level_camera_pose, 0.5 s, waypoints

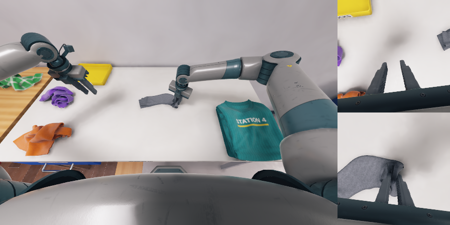R 60 609 475, -5 99 14, 88 11 -47, 16. L -426 456 425, 0 99 17, 100 1 -1, 36. Base. Head 0 57. Camera 1428, 0 84 54, 100 0 0
R515652369495599514588511453016 L393614356500599517600501499036 B500500500 E500500

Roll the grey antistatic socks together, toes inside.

R514653370495599514588511453006
